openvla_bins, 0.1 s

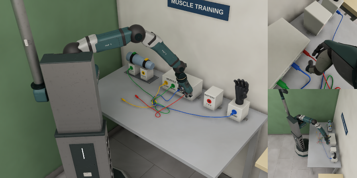R 316 28 1987, -20 44 87, 71 68 -18, 11, tips 17 28 106, 18 65 108, 7 43 73. Base. Camera 1228, -6 -82 -56

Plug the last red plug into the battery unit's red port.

110 121 127 128 126 123 29 128 128 128 128 128 128 128 128 128 128 128 128
